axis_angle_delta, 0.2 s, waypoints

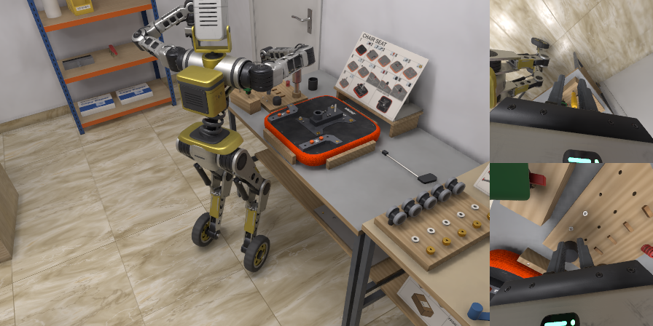R 452 -10 95, 0 0 -100, 91 41 -1, 23. L 317 332 332, 0 0 -100, 98 18 0, 26. Base. Camera -1185 -997 1127, 63 46 -62, 54 -84 -7

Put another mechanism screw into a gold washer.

right position: 1.2 3.5 -1.6; rotation: 0.04 -0.17 0.99 0.7
left rotation: -1.00 0.08 -0.03 0.1
base: 0.0 0.0 0.0
